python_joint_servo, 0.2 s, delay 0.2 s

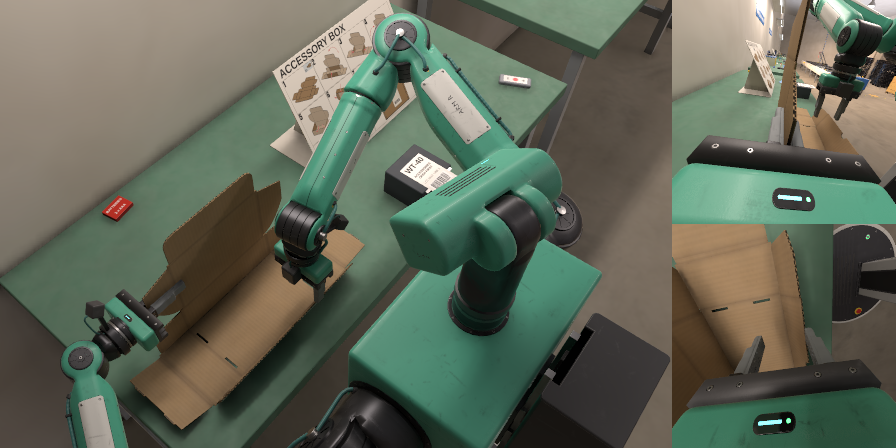R joints 109 18 -117 124 -86 64 10, 407 -30 941, 1 -1 -100, -100 1 -1, 60. L joints 31 45 -32 98 137 -62 -78, 564 156 1017, -1 -100 0, -100 1 -2, 3. Torso joints 637. Base. Camera -57 426 2017, 38 -46 -80, -77 -64 0
right.servo_j([1.904, 0.322, -2.037, 2.156, -1.500, 1.113, 0.181])
right.gripper.move(0.060)
left.servo_j([0.538, 0.782, -0.556, 1.713, 2.395, -1.088, -1.362])
left.gripper.move(0.003)
torso.move(0.637)
base.move(0.000, 0.000, 0.000)

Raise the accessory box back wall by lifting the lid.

right.servo_j([1.921, 0.330, -2.023, 2.158, -1.472, 1.125, 0.176])
left.servo_j([0.541, 0.782, -0.557, 1.712, 2.396, -1.091, -1.362])
left.gripper.move(0.000)
